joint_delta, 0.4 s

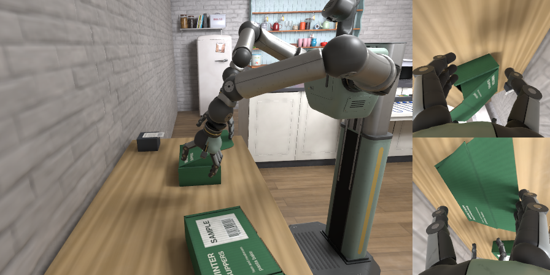R joints 121 5 -120 95 -64 11 18, 586 -13 196, 30 -5 -95, -89 34 -30, 126, tips 0 -75 145, 23 74 147, 0 74 147, -23 74 147. L joints 111 40 -125 85 -41 19 -59, 682 212 145, 28 -36 -89, 88 -28 39, 92, tips 0 56 145, 23 -54 147, 0 -54 146, -23 -54 146. Torso joints 688. Base. Camera 752 1047 541, -11 -94 -34, -99 13 -3

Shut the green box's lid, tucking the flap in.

R479498492522511466521500t500500500i500500500m500499500r500499500 L440403493344535549095501t500500500i500500500m500500501r500500500 B500500500
